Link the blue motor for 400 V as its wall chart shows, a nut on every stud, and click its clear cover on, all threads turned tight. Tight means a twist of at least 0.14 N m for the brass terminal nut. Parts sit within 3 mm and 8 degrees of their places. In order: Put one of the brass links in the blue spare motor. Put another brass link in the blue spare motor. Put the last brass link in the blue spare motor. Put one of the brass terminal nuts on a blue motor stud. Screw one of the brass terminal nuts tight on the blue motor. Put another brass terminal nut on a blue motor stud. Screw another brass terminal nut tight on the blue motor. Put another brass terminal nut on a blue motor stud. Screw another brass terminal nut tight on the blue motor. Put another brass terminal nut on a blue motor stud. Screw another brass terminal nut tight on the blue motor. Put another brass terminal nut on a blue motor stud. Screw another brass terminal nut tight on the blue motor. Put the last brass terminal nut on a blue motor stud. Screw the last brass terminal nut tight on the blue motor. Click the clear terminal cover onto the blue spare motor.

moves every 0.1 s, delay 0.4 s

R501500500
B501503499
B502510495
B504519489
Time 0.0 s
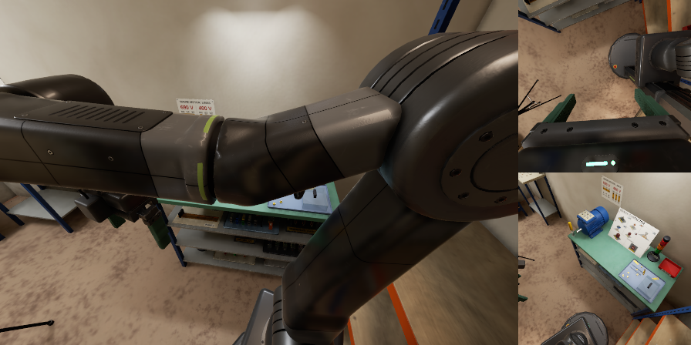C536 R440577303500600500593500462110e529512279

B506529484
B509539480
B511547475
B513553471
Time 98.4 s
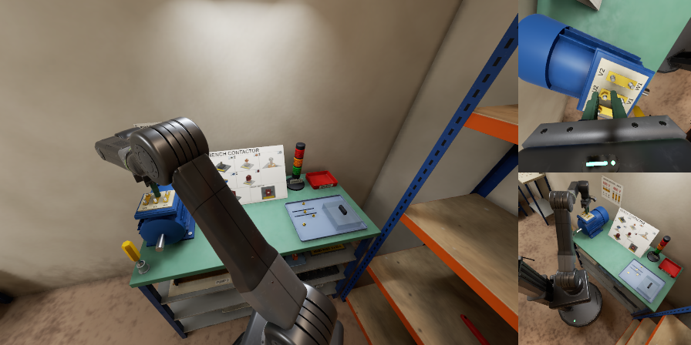C537 R395626385500600500578500438021e458541322

R501499500500441500500
R501499500500442500500
R501499500500442500500
R501499499500441500500
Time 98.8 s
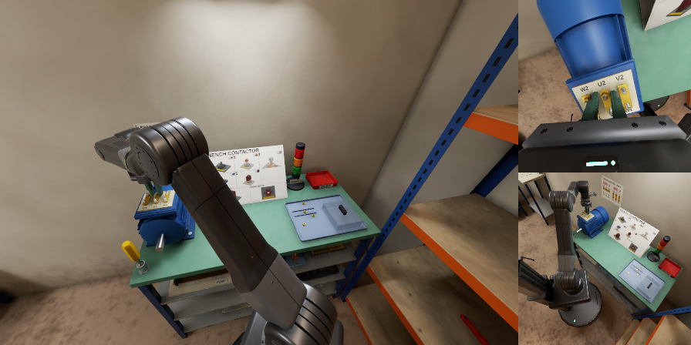C537 R395627385500600500600500509021e458541322

R501500499500441500500
R501500499500441500500
R501499500500441500500
R501499500500441500500
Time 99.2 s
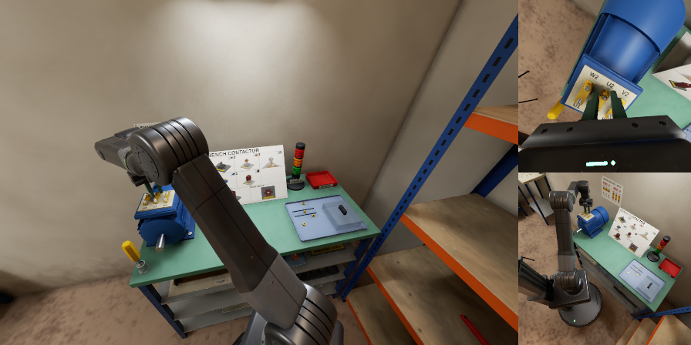C537 R395627385500600500548500588021e458541322

R501499499500441500500
R501500499500441500500
R501499499500441500500
R501499500500441500500
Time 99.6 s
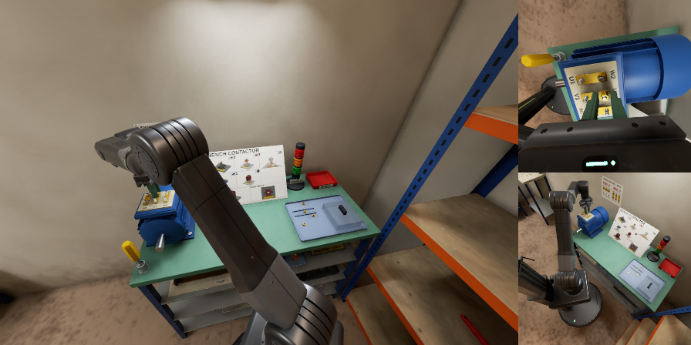C537 R395627385500600500464500593021e458541322

R501499500500441500500
R501500500500445500485
R501500499500466501500
R501499499500488501500
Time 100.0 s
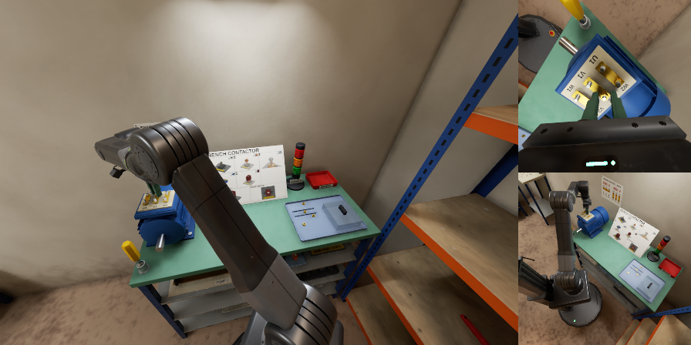C537 R395627385500600500405500532021e458541322

R501499500500498500500
R501499500
hold
hold
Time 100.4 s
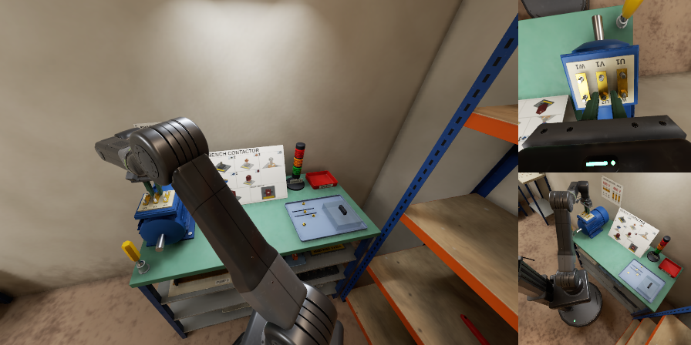C537 R395627385500600500402500480017e458541322

hold
R500499500500524500500
R500499500500549500500
R500499500500559500500
R500499500501560500500
R500499500501560500500
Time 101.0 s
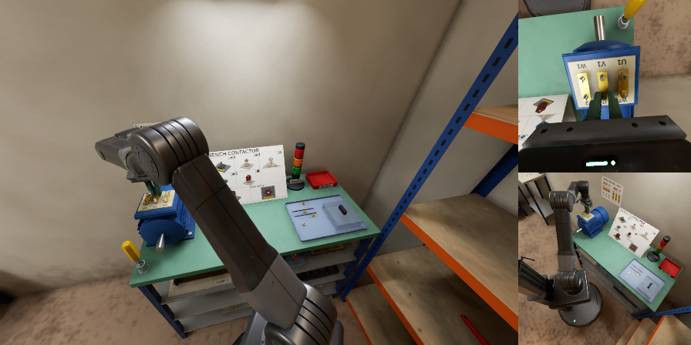C536 R395627385500600500401500483012e458541322

R500499500500560500500
R500499500500560500500
R500499500500560500500
R500499500500560500500
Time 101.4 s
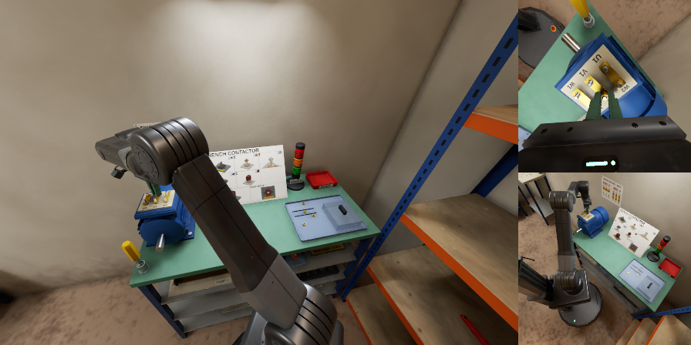C537 R395627385500600500422500563012e458541322

R500499500501560500500
R500499500501560500500
R500499499500559501500
R500499499500559501500
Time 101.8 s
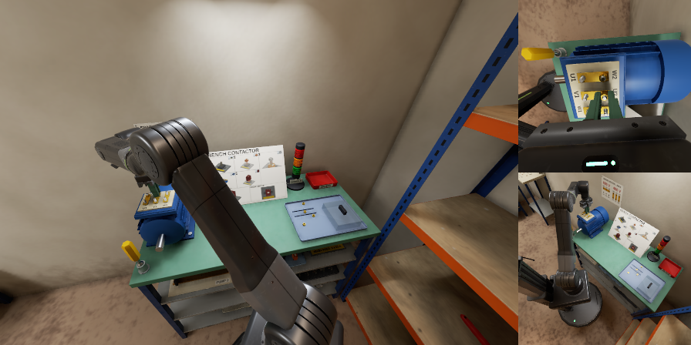C536 R395627385500600500498500600012e458541322

R500499500500560500500
R500499500500560500500
R500499500501559500500
R500499499501559500500
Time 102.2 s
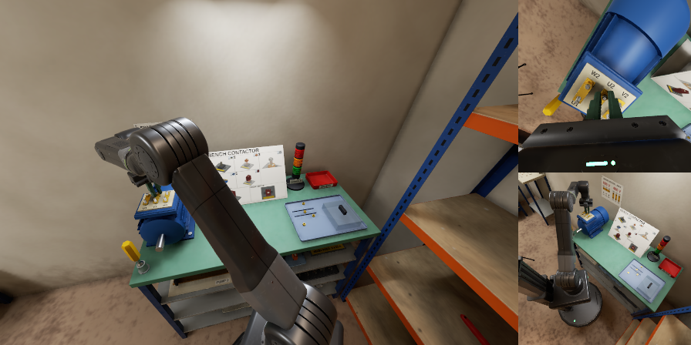C537 R395627385500600500568500574012e458541322

R500499499501559500500
R500499499500559501500
R500499499500559501500
R500499500500559500500
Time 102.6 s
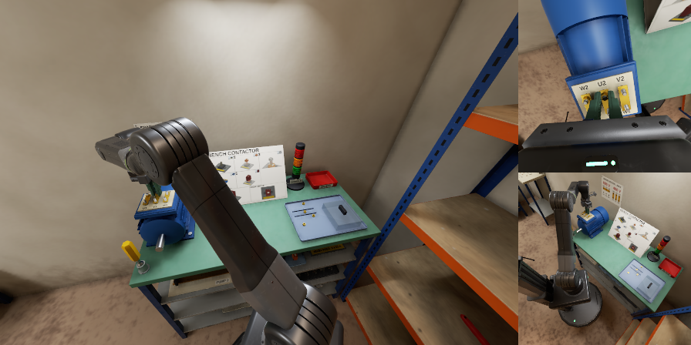C537 R395627385501600500599499484012e458541322

R500499500500559500500
R500499500501559500500
R500499499501555500510
R500499499501534500509
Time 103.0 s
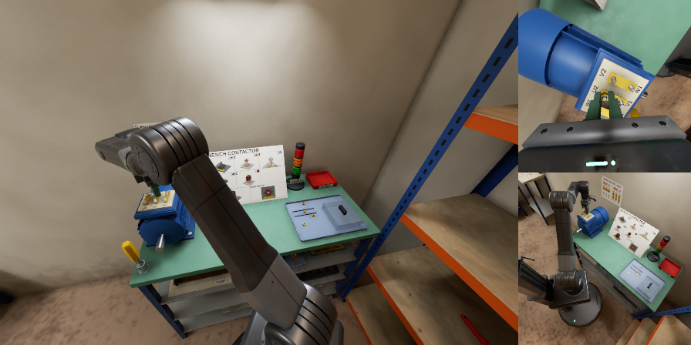C537 R395627385500600499551499414012e458541322

R500499499500512501500
R500499500500502501500
hold
hold
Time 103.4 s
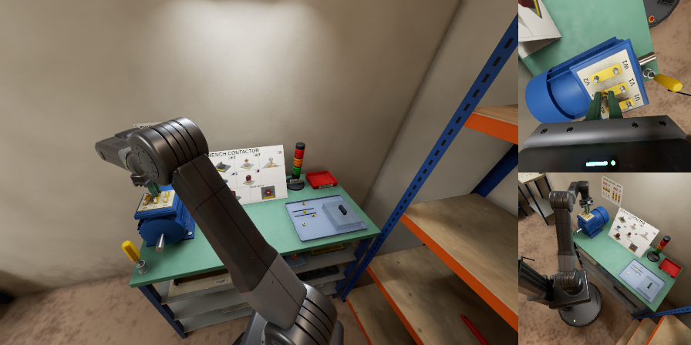C537 R395627385500600500473500404012e458541322

R502499499500495500500
R501499499500475500500
R501499499501453500500
R501499499501442500500
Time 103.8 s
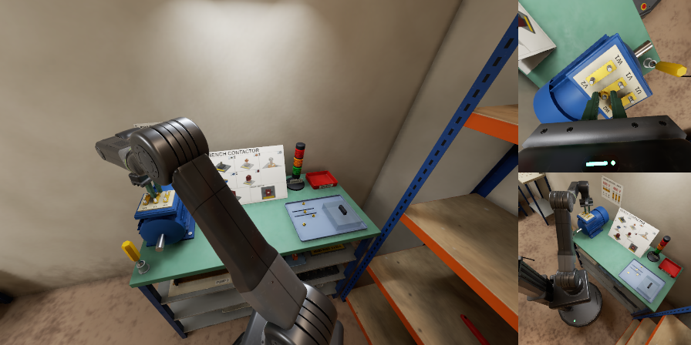C537 R395627385500600500468499405021e458541322

R501499499500439500500
R501500500500439500500
R501500500500440500500
R501499500500440500500
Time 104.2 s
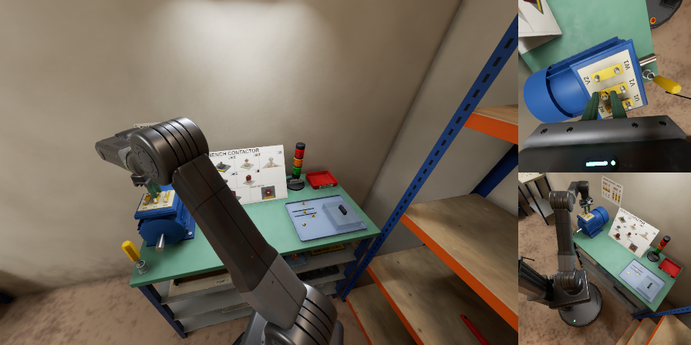C537 R395627385500600500503500400021e458541322

R501499499500439500500
R501500499500439500500
R501499499500439500500
R501499500500440500500
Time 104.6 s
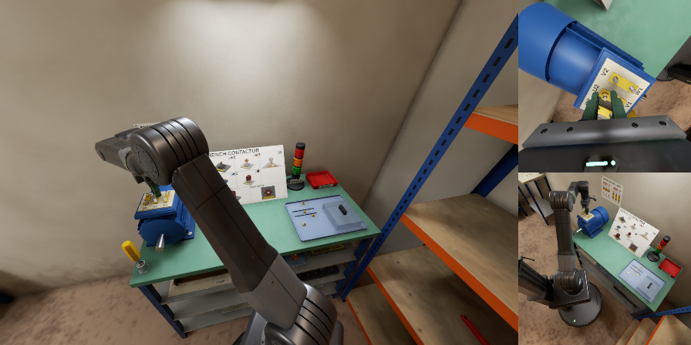C537 R395627385500600500586500449021e458541322

R501499500500440500500
R501500500500439500500
R501500499500443500485
R501499499500464500500
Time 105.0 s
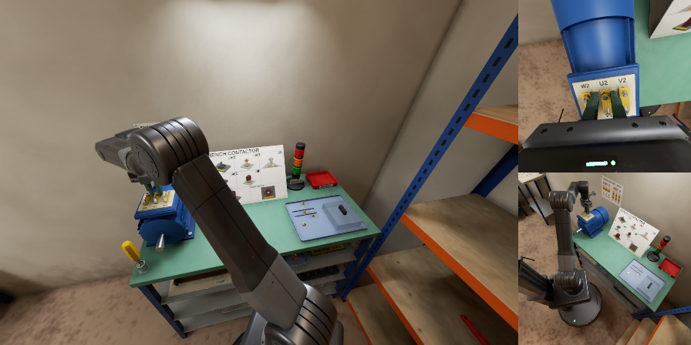C537 R395627385500600500593500536021e458541322

hold
R501499500
hold
hold
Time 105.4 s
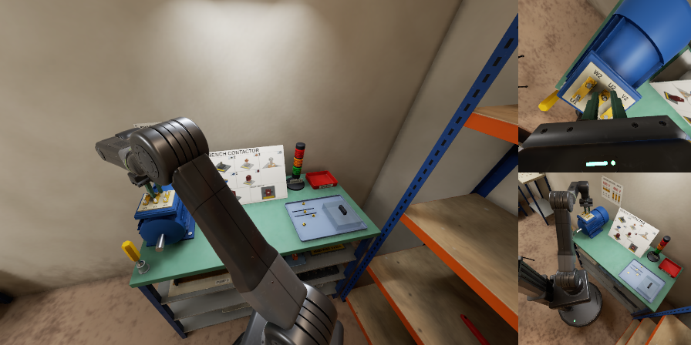C537 R395627385500600500536500593021e458541322

R501499499500504500500
R501499499500523500500
R501499499500545500500
R501499499500555500500
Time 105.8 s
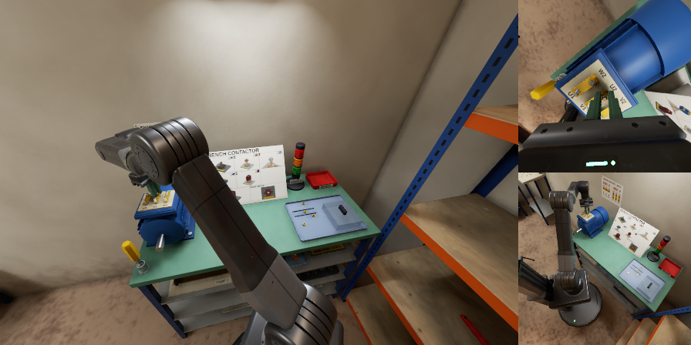C537 R395627385500600500532500595012e458541322

R501499499500557500500
R501499499500557500500
R501499499500558500500
R501499499500558500500
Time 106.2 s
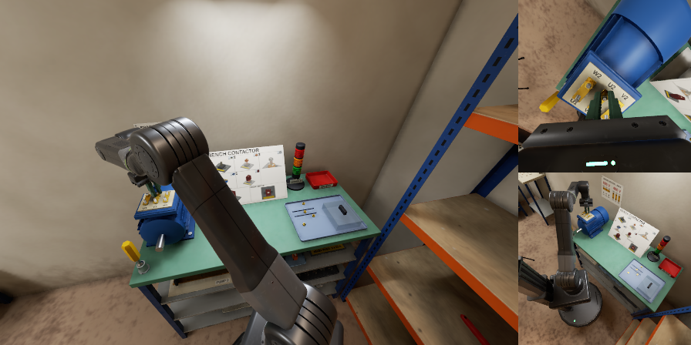C537 R395627385500600500569500572012e458541322

R500499499500557500500
R500499499500557500500
R500499499500557500500
R500499499500558500500
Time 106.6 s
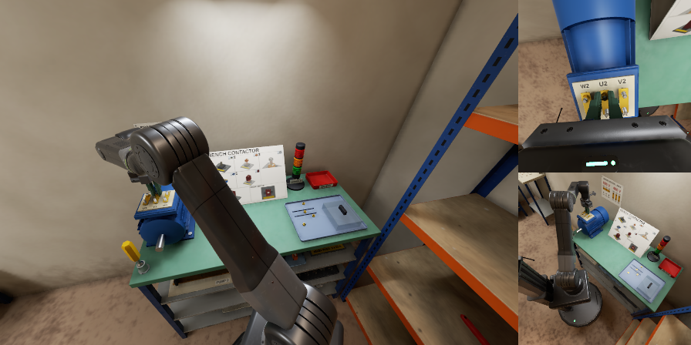C537 R395627385500600500600500495012e458541322

R500499499500558500500
R500499499500557500500
R499499499500555500500
R500499499500547501500
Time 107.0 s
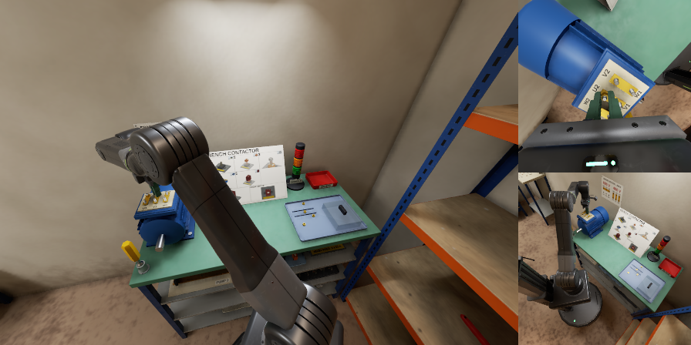C537 R395627385500600500563500422012e458541322

R501499500500535501500
R501499499500519500500
R501499499500507500500
R501499499500502500500
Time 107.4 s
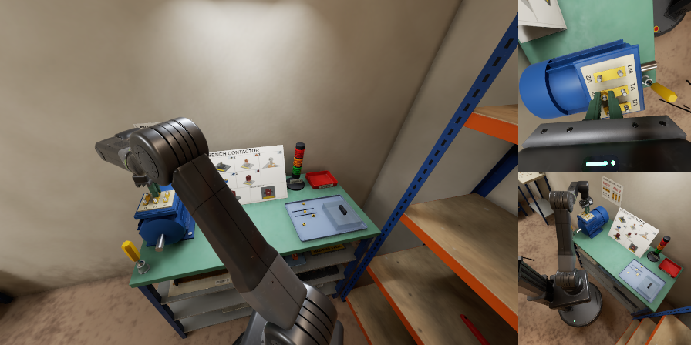C537 R395627385500600500487500401014e458541322

hold
R501499499500500500510
R501499499500500500507
hold
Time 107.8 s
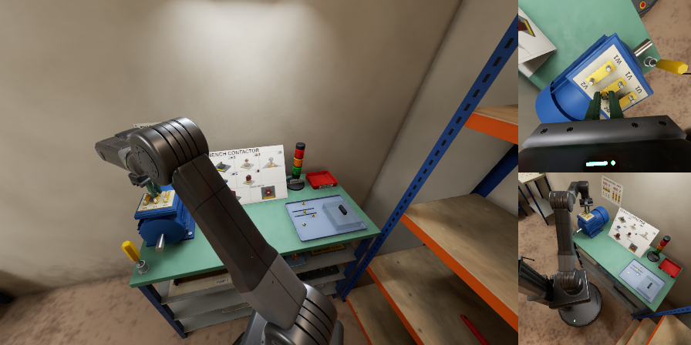C537 R395627385500600500464500407014e458541322

hold
hold
hold
hold
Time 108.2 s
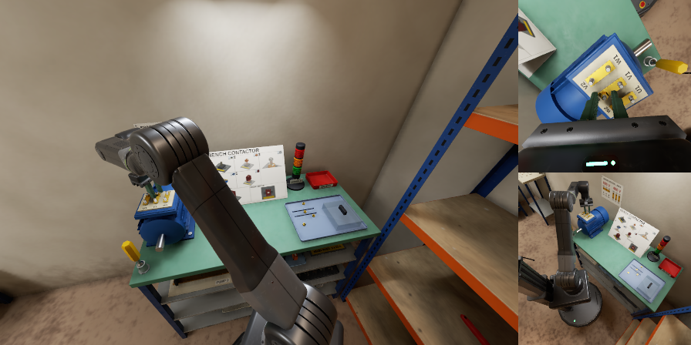C537 R395627385500600500464500407024e458541322

hold
hold
hold
R502499500
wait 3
R504489499500499500500
R511481500500496500500
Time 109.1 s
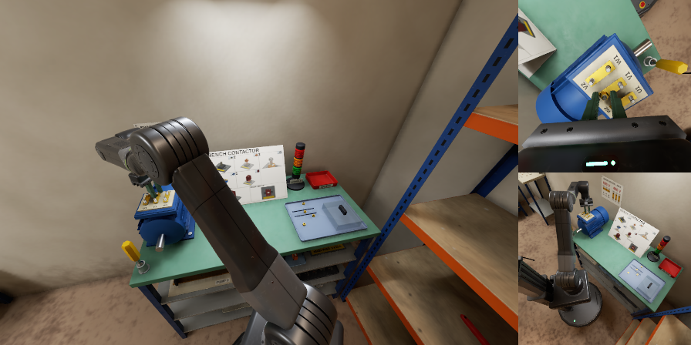C537 R395627385500600500464500407021e458541322

R531484501500489500500
R551496502500483500500
R562504503500479500500
R564509502500477500500
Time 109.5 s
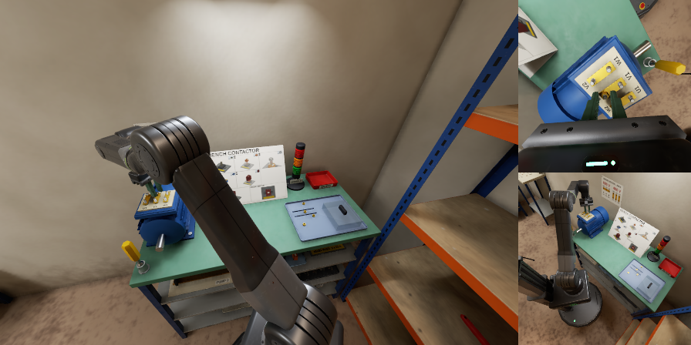C537 R397623385500600500466500406021e460539321

R563512502500475500500
R563513502500474500500
R563514503500473500500
R563515503500472499500
